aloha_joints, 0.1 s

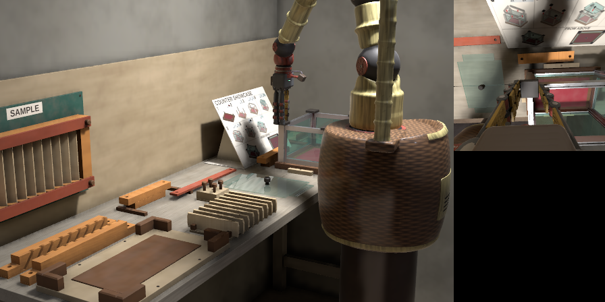R joints 41 17 42 80 1 41 -36, 476 -382 1053, 0 0 -100, -10 -100 0, 43. Torso joints 391. Base. Camera -380 1959 1556, 41 -88 -25, -91 -42 -1
[0.713, 0.293, 0.734, 1.395, 0.009, 0.713, -0.622, 0.32, 0.391, 0.000, 0.000, 0.000]

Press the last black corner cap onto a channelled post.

[0.714, 0.297, 0.735, 1.392, 0.009, 0.713, -0.623, 0.44, 0.391, 0.000, 0.000, 0.000]
